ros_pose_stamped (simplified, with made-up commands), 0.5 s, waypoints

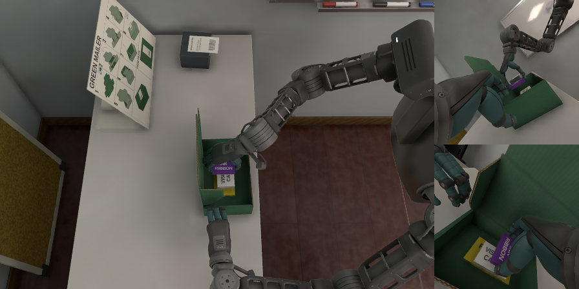R 597 0 874, 0 -1 -100, 100 4 0, 69, tips 16 5 124, 21 89 125, 4 88 125, -13 88 122. L 610 176 873, 9 -63 -77, -7 77 -64, 49, tips 15 -15 124, 21 -79 125, 4 -79 125, -13 -80 122. Base. Camera 615 545 2147, 0 -44 -90, -100 0 0
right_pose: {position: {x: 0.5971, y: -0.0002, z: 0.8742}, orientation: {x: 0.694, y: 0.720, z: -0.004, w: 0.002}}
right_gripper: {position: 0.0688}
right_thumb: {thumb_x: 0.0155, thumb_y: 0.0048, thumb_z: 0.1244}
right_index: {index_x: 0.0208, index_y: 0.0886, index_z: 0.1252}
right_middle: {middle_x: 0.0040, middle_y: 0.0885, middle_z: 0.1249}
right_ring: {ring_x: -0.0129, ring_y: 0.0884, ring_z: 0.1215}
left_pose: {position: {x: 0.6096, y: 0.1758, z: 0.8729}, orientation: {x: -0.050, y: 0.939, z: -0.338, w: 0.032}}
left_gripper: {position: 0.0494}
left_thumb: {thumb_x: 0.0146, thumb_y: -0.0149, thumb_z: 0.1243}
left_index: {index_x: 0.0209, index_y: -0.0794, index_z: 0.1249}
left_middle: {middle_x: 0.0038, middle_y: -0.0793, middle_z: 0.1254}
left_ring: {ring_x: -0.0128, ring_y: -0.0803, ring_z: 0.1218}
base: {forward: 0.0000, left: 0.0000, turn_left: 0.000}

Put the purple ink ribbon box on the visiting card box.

right_pose: {position: {x: 0.5976, y: 0.0037, z: 0.8302}, orientation: {x: 0.694, y: 0.720, z: -0.003, w: 0.002}}
right_gripper: {position: 0.0538}
right_thumb: {thumb_x: 0.0154, thumb_y: 0.0199, thumb_z: 0.1234}
right_index: {index_x: 0.0208, index_y: 0.0804, index_z: 0.1252}
right_middle: {middle_x: 0.0050, middle_y: 0.0835, middle_z: 0.1249}
right_ring: {ring_x: -0.0127, ring_y: 0.0863, ring_z: 0.1215}
left_pose: {position: {x: 0.6092, y: 0.1751, z: 0.8728}, orientation: {x: -0.050, y: 0.939, z: -0.338, w: 0.032}}
left_gripper: {position: 0.0497}
left_thumb: {thumb_x: 0.0147, thumb_y: -0.0147, thumb_z: 0.1243}
left_index: {index_x: 0.0209, index_y: -0.0796, index_z: 0.1249}
left_middle: {middle_x: 0.0039, middle_y: -0.0790, middle_z: 0.1246}
left_ring: {ring_x: -0.0130, ring_y: -0.0807, ring_z: 0.1218}
